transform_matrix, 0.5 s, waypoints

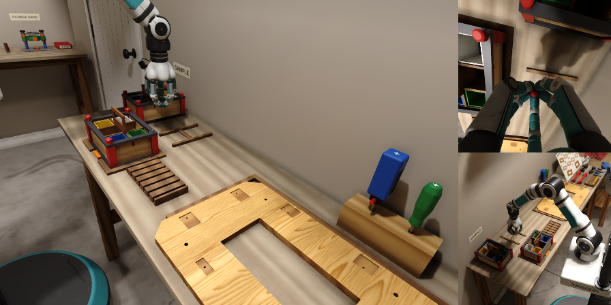R 597 -169 129, 0 0 -100, 61 -79 0, 13, tips 0 -14 146, 14 -5 145, 9 12 145, -9 12 145, -13 -4 145. Base. Camera 20 -942 484, 68 53 -51, 64 -77 7
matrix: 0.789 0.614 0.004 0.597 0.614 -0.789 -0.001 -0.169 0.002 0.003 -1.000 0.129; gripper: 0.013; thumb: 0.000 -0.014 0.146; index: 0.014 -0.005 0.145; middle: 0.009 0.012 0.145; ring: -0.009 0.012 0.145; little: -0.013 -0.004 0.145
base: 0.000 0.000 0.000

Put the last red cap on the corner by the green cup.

matrix: 0.789 0.614 -0.002 0.498 0.614 -0.789 -0.002 -0.256 -0.003 0.000 -1.000 0.128; gripper: 0.000; thumb: 0.000 -0.006 0.141; index: 0.003 -0.001 0.139; middle: 0.002 0.003 0.139; ring: -0.002 0.003 0.139; little: -0.003 -0.001 0.140
